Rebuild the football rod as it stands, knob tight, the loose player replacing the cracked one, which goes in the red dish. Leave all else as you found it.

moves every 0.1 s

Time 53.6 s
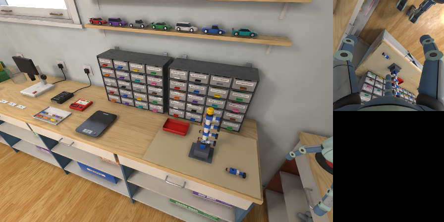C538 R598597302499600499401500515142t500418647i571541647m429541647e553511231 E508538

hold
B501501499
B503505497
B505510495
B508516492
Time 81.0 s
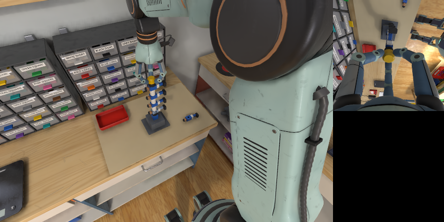C551 R487598366500600500517500401024t500480646i518510646m482510646e528515291 E472552

R501499499500481500500
hold
R500499500
hold
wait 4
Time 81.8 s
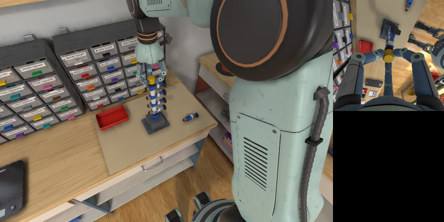C551 R487598366500600500527499404024t500480646i518510646m482510646e528515291 E472552

hold
Rt500506498i493495497m509497497
R500499500500503500500t500501500i499500500m501500500
R500499500500514500500t500498500i502501500m498501500
R500499500500527500500t500496500i503502500m497502500
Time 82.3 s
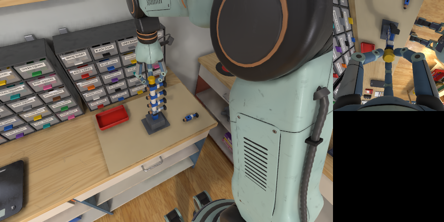C551 R487598366500600500513500401028t500478647i520511647m481511647e528515291 E472552

R500499500500540501500t500494499i504502499m495503499
R500500499500550501500t500495500i504502500
R500500499500553500500m497502500
R500500500500554500500
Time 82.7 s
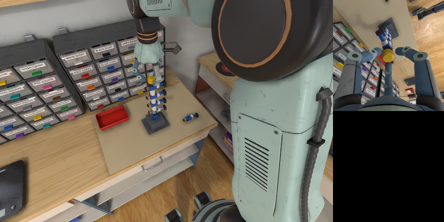C551 R487598366500600500442500419038t500473646i523513646m476514646e529515291 E472552

R500500500500554500500
R500500500500554501500
R500500500500553501500
R500500500499554501500
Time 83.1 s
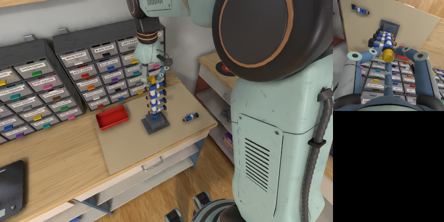C551 R487598366500600500401500487038t500473646i524513646m476514646e529515291 E472552

R500500500499554500500
R500500500500553500500
R500500500500554501500
R500500500500554501500
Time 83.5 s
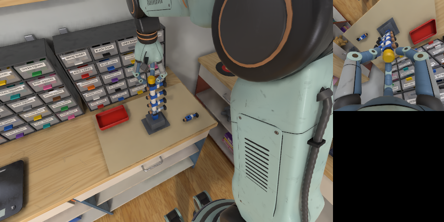C551 R487598366500600500423500564038t500473646i524513646m476514646e529515291 E472552

R500500500500554500500
R500500500499553500500
R500500500500553501500
R500500501500554501500
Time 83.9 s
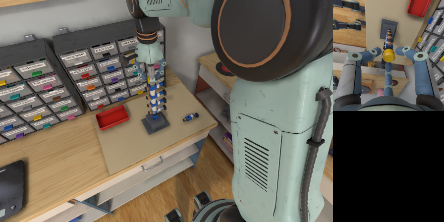C551 R487598366500600500494500600038t500473646i524513646m476514646e529515291 E472552

R500500500500554501500
R500500500500554501500
R500500500500554500500
R500500500500553500500
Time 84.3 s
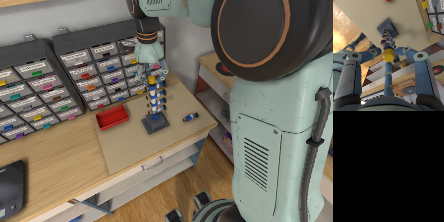C551 R487598366500600500570500572038t500473646i524513646m476514646e528515291 E472552

R500500500500553501500
R500500500500553501500
R500500500500554501500
R500500500500554500500
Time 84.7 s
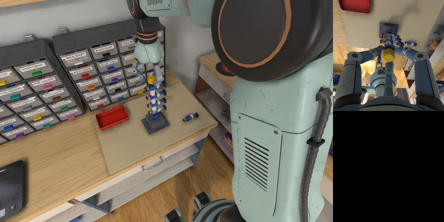C551 R487598366500600500600500499038t500473646i524513646m476514646e529515291 E472552

R500500500499553500500
R500500500500553501500
R500500500500545501500
R500500500500534500500
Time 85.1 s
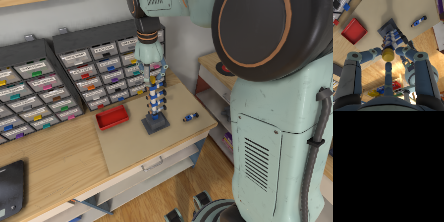C551 R487598366500600500574500433038t500473646i524513646m476514646e529515291 E472552

R500500500500519500500
R500500500500506500500
hold
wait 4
R500501500
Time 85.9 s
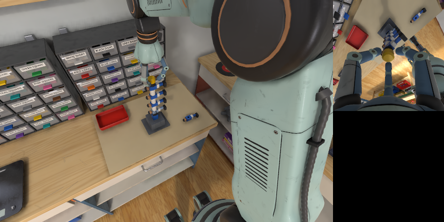C551 R487598366500600500567500425038t500473646i524513646m476514646e529515291 E472552

hold
hold
hold
Rt500504500i496498500m504498500
hold
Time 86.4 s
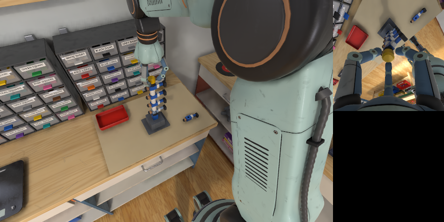C551 R487598366500600500567500425035t500475646i522513646m478513646e529515291 E472552

R500500500500499500500t500505500i496498500m504498500
R500500500500495500500t500504500i496498500m504498500
R500500500500484500500t500505500i496498500m504498500
R500500500500472500500t500505500i496498500m504498500
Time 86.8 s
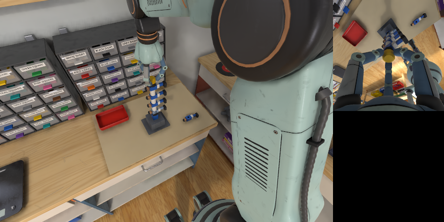C551 R487598366500600500578500438027t500479647i519511647m481511647e529515291 E472552

R500500500500460500500t500502499i497498499m503498499
R500500500500451499500t500506497i492494496m509495496
R500500500500447499500t500511495i486490492m515492492
R500500500500446500500t500512494i485490491m517492491
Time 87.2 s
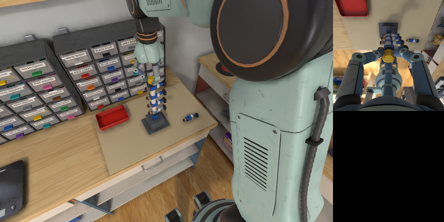C551 R487598366500600500600500508024t500480646i517510646m482510646e528515291 E472552

R500500500500446500500
R500499500501447500500
R500499500501447500500
R500499500500447499500m516493492
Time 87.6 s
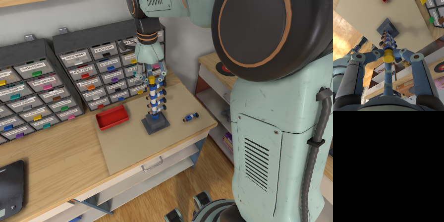C551 R487598366500600500563500578024t500481646i517510646m482510646e529515291 E472552

R500499500500447499500
R500499500500447500500
R500499500500446500500
R500499500500445499500
